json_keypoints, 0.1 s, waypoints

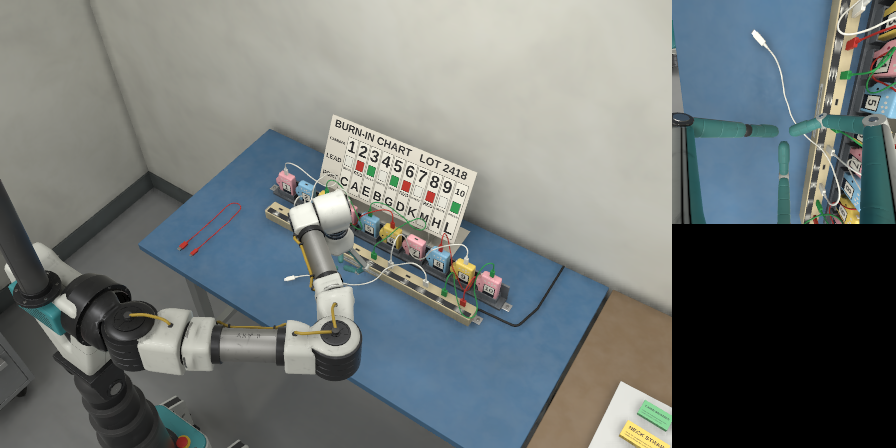R 583 -303 880, 14 6 -99, 89 -44 10, 16, tips 0 -15 167, 13 7 167, -13 7 167. Base. Camera -272 -955 2300, 52 40 -75, 57 -82 -4
{"arm": {"points": [566.0, -310.6, 998.9, 567.1, -295.5, 878.5, 599.6, -311.4, 882.3], "thumb": [0.0, -14.6, 167.2], "index": [12.9, 6.9, 167.5], "middle": [-12.6, 7.2, 167.3]}, "base": [0.0, 0.0, 0.000]}

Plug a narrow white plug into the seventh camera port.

{"arm": {"points": [571.1, -237.7, 971.9, 543.4, -208.0, 857.5, 573.2, -228.9, 850.8], "thumb": [0.0, -14.7, 167.3], "index": [12.9, 6.8, 167.5], "middle": [-12.4, 7.1, 167.1]}, "base": [-0.3, 0.0, 0.000]}
